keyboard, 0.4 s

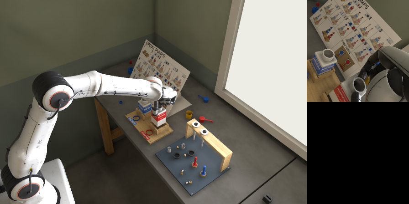R 24 964 982, 1 100 3, 41 -3 91, 17, tips 24 39 155, 24 91 156, 9 63 89, -14 60 80, -31 59 72. Base. Camera 1942, -1 68 73, 100 1 0

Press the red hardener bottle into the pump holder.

> d1 f20 k1 x16
